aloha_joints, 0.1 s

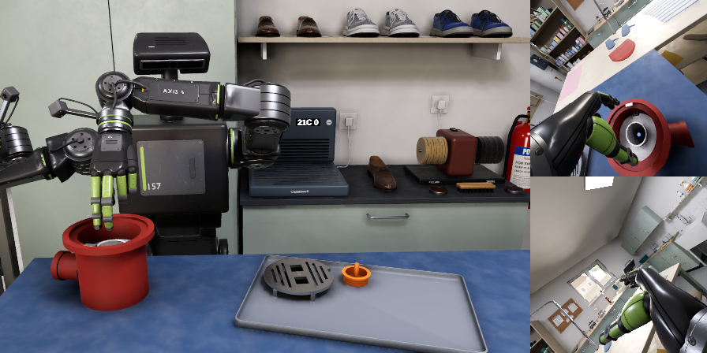R joints 45 72 -19 139 -1 -79 146, 474 -358 319, 97 21 13, 17 -95 28, 96, tips 15 -12 123, 21 106 124, 4 106 125, -13 107 122, -28 104 102. L joints 118 3 -86 90 80 -95 90, 451 -88 170, 1 -2 -100, -100 -8 -1, 96, tips 16 10 124, 24 -103 125, 6 -103 126, -10 -40 66, -21 -39 59. Torso joints 319. Camera 1288 106 488, -95 10 -30, 11 99 0
[2.057, 0.054, -1.493, 1.565, 1.400, -1.663, 1.573, 1.00, 0.016, 0.010, 0.124, 0.024, -0.103, 0.125, 0.006, -0.103, 0.126, -0.010, -0.040, 0.066, -0.021, -0.039, 0.059, 0.778, 1.259, -0.339, 2.418, -0.010, -1.382, 2.552, 1.00, 0.015, -0.012, 0.123, 0.021, 0.106, 0.124, 0.004, 0.106, 0.125, -0.013, 0.107, 0.122, -0.028, 0.104, 0.102, 0.319]

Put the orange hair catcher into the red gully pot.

[2.069, 0.106, -1.477, 1.621, 1.386, -1.658, 1.567, 0.78, 0.015, -0.004, 0.124, 0.024, -0.090, 0.125, 0.006, -0.092, 0.125, -0.010, -0.040, 0.066, -0.021, -0.039, 0.059, 0.781, 1.256, -0.341, 2.419, -0.010, -1.384, 2.549, 1.00, 0.015, -0.012, 0.123, 0.021, 0.106, 0.124, 0.004, 0.106, 0.125, -0.013, 0.107, 0.122, -0.028, 0.104, 0.102, 0.319]
